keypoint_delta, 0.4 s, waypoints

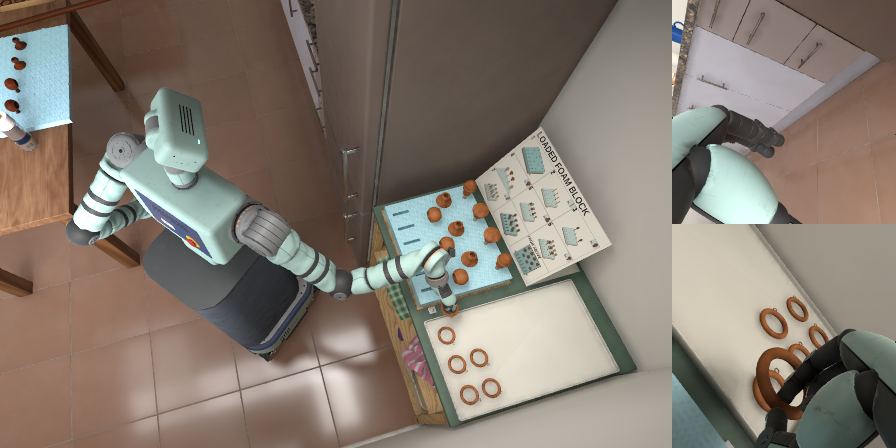R 287 1295 330, 2 100 -1, 45 -2 -89, 0, tips 15 29 90, 16 47 91, 5 37 57. L -700 1523 836, -14 94 31, -62 16 -77, 81, tips 13 10 103, 18 -89 104, 3 -90 105. Base. Camera 2216, -3 91 42, 100 3 0

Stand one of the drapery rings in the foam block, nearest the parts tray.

R460501548505500492487499497t500503499i501497499m500500499 L500500500500501501500501501 B500500500
